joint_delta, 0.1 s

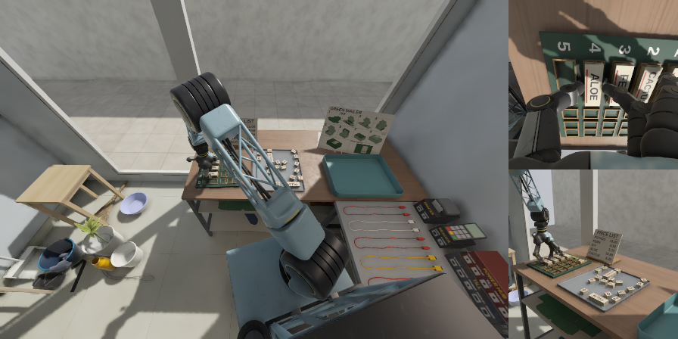R joints -28 52 -9 94 11 33 28, 731 264 47, 3 -1 -100, 97 -25 4, 31, tips 0 -28 176, 30 114 166, 0 26 178, -30 113 166. Torso joints 563. Camera 13 182 908, 60 -18 -78, -29 -96 0

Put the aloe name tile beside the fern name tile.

R500500500500500500500503t500498500i500502499m500502500r500501500
